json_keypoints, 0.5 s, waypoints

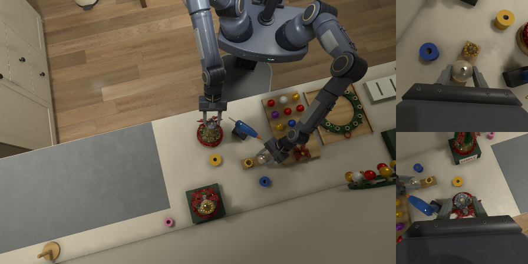R 601 -190 1049, 55 10 -83, 19 -98 0, 47. L 694 84 869, 41 -41 -81, -71 -70 0, 48. Base. Camera 885 -197 2039, -23 -4 -97, -17 99 0
{"right": {"points": [535.7, -202.2, 1148.7, 594.8, -157.2, 1048.8, 607.5, -222.9, 1049.0]}, "left": {"points": [644.7, 133.4, 966.6, 669.5, 59.8, 869.0, 718.0, 107.9, 869.0]}, "base": [0.0, 0.0, 0.000]}

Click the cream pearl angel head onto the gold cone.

{"right": {"points": [446.7, -231.3, 1199.3, 513.6, -203.1, 1098.0, 522.1, -268.8, 1107.4]}, "left": {"points": [639.8, 105.8, 1048.4, 662.3, 33.3, 950.2, 709.7, 74.0, 951.0]}}
